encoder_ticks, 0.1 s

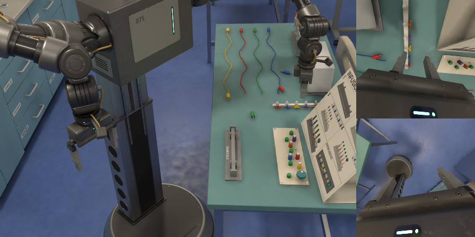R joints -19 123 17 139 -62 16 153, 334 -425 342, 0 0 -100, 0 -100 0, 110. L joints 91 65 -122 100 -59 -4 -24, 427 497 104, 0 0 -100, 55 -84 0, 44. Torso joints 890. Camera 1141 -854 1138, -58 53 -62, 71 70 -6
1835,3451,2237,3625,1339,2235,3790,110,3082,2792,659,3180,1378,1998,1773,44,890

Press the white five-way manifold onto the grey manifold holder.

1834,3451,2236,3624,1338,2235,3788,110,3021,2785,661,3093,1430,2011,1806,44,890
